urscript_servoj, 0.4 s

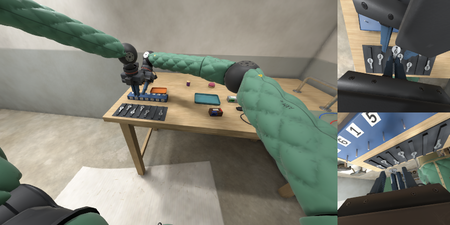R joints 97 -6 -95 62 -38 96 -98, 670 333 92, -68 13 -72, -19 -98 0, 45. L joints -28 133 25 121 114 -61 42, 639 336 92, 9 1 -100, -7 -100 -2, 7. Torso joints 450. Camera 127 21 405, 76 19 -62, 24 -97 0
servoj([1.6928, -0.1130, -1.6497, 1.0879, -0.6569, 1.6822, -1.7164]) # right
rq_move(151) # right
servoj([-0.4878, 2.3181, 0.4344, 2.1178, 1.9983, -1.0601, 0.7344]) # left
rq_move(239) # left
set_torso([0.450])

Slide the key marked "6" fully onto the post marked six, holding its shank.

servoj([1.7042, -0.1103, -1.6582, 1.0388, -0.6470, 1.7222, -1.7511]) # right
servoj([-0.4885, 2.3167, 0.4333, 2.1160, 1.9974, -1.0603, 0.7320]) # left
rq_move(255) # left
